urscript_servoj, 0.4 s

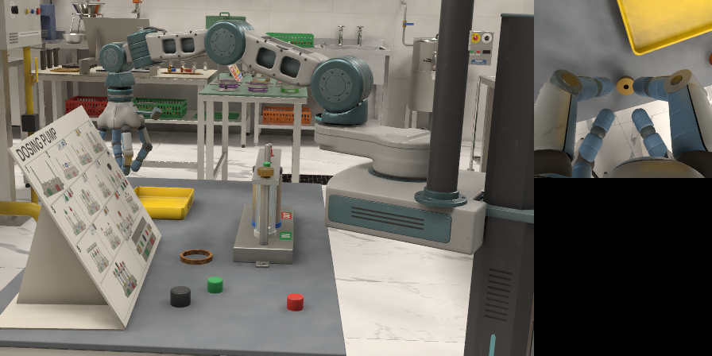R joints 9 -19 66 40 0 74 -45, 752 73 72, -1 0 -100, 58 82 -1, 40, tips 0 -29 157, 29 0 157, 0 30 157, -30 0 157. Torso joints 594. Base. Camera -407 1343 463, 49 -84 -24, -86 -51 3
servoj([0.1517, -0.3371, 1.1515, 0.7037, 0.0070, 1.2947, -0.7793])
rq_move(192)
set_thumb([0.000, -0.029, 0.157])
set_index([0.029, 0.000, 0.157])
set_middle([0.000, 0.030, 0.157])
set_ring([-0.030, 0.000, 0.157])
set_torso([0.594])
set_base([0.000, 0.000, 0.0000])

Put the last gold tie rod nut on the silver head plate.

servoj([0.1496, -0.3392, 1.1746, 0.7094, 0.0109, 1.2634, -0.7771])
rq_move(191)
set_index([0.030, 0.000, 0.157])
set_middle([0.000, 0.029, 0.157])
set_base([0.000, 0.000, 0.0005])
